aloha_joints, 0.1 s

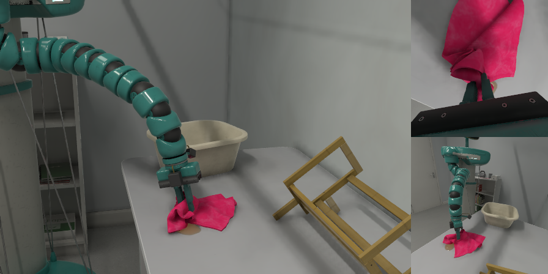R joints -56 31 32 -5 3 -19 61, 771 -83 34, 26 3 -97, 92 30 25, 10. Torso joints 639. Camera 1442 -1122 612, -49 82 -29, 86 51 1
[-0.970, 0.534, 0.567, -0.088, 0.057, -0.327, 1.067, 0.09, 0.639]

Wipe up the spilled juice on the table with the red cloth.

[-0.964, 0.531, 0.561, -0.092, 0.063, -0.318, 1.067, 0.05, 0.639]
